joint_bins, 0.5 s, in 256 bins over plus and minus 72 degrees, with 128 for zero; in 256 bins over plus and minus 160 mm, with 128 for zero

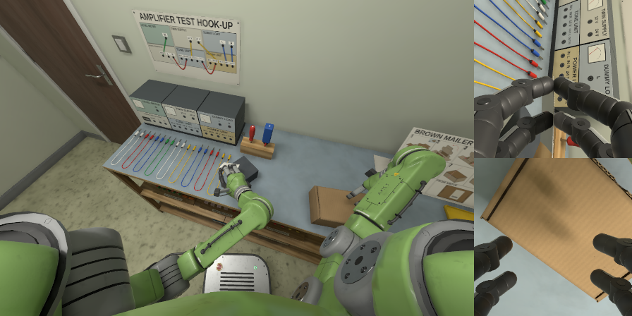R joints 46 -23 83 55 125 143 -42, 371 -491 171, 7 -5 -100, -51 85 -8, 70, tips 18 -43 145, 18 43 145, -18 43 145, -18 -43 145. L joints -56 -26 42 95 75 117 11, 451 57 205, 79 45 -41, 49 -8 87, 0, tips 18 7 145, 18 -7 145, -18 -6 146, -18 8 146. Torso joints 797. Base. Camera 104 0 783, 58 1 -81, 2 -100 0

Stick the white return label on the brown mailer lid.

129 129 128 128 129 128 127 142 128 128 128 128 128 128 128 128 128 128 128 128 127 128 128 127 127 129 128 0 128 128 128 128 128 128 128 128 128 128 128 128 128 122 108 127
